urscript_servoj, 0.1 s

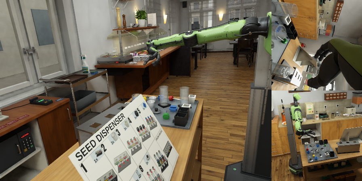R joints -24 84 8 106 5, 265 -727 294, 86 -21 -47, 27 96 7, 61, tips 15 9 125, 24 85 126, 7 85 126, -10 40 66. Torso joints 806. Base. Camera 1399 -187 519, -82 -48 -30, -48 87 -8
servoj([-0.4262, 1.4643, 0.1441, 1.8567, 0.0844])
rq_move(93)
set_thumb([0.015, 0.009, 0.125])
set_index([0.024, 0.085, 0.126])
set_middle([0.007, 0.085, 0.126])
set_ring([-0.010, 0.040, 0.066])
set_torso([0.806])
set_base([0.000, 0.000, 0.0000])

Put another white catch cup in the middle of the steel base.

servoj([-0.4274, 1.4656, 0.1513, 1.8501, 0.0858])
set_thumb([0.015, 0.008, 0.125])
set_base([-0.026, 0.000, -0.0048])
